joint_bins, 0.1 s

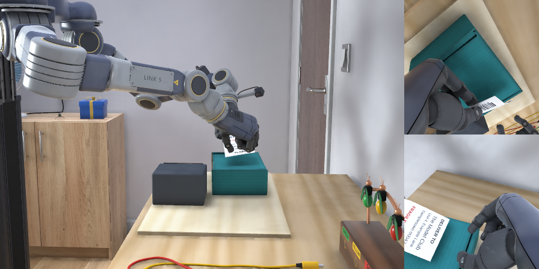R joints 55 77 -100 94 72 -30 54, 559 -116 130, 1 58 -82, 100 3 3, 17, tips 15 24 124, 15 69 125, 6 44 74, -10 40 66, -22 39 59. L joints 39 57 -71 74 93 -71 116, 554 38 134, 7 -99 -11, -3 -11 99, 0, tips 15 -39 125, 17 -51 125, 6 -44 69, -10 -41 61, -22 -40 55. Torso joints 572. Base. Camera 524 -1268 347, -5 99 -16, 100 5 0

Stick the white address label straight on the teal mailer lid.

128 128 128 128 128 128 128 46 128 128 128 128 128 128 128 128 128 128 128 128 128 128 128 128 128 128 128 128 128 128 0 128 128 128 128 128 128 128 128 128 128 128 128 128 128 128 128 128 128 128
